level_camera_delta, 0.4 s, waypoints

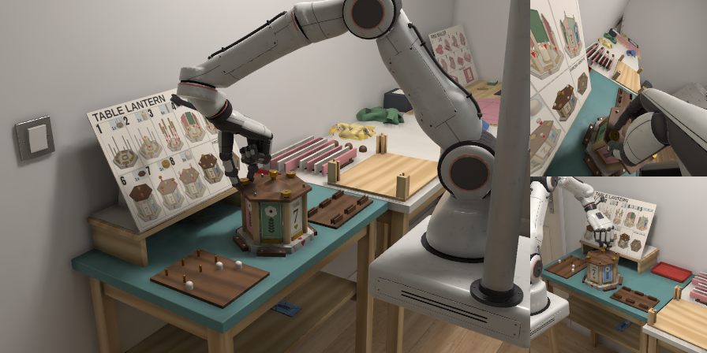R -71 550 1459, 0 100 0, 74 0 67, 14, tips 21 42 177, 23 90 179, 10 63 98, -14 59 88, -31 58 79. Base. Camera 720, -1 35 94, 100 3 0

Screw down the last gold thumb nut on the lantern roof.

R500500500500500500486t483511499i517491499m500500500r500500500l501500499 B500500500
